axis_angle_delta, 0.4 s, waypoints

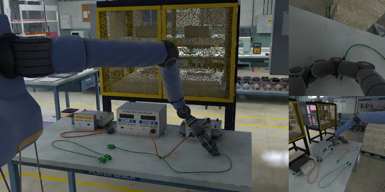R 718 -796 19, -32 -70 -64, -93 10 36, 0, tips 0 -7 166, 15 -25 126, -15 32 179. Base. Camera -834 -929 700, 92 30 -24, 31 -95 -3

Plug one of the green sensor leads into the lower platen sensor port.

position: 0.1 0.0 0.0; rotation: 0.17 -0.83 0.53 0.9; gripper: 0.0; thumb: 0.0 2.2 -1.2; index: 0.0 0.0 0.0; middle: 0.0 -2.1 -0.7
base: 0.0 0.0 0.0
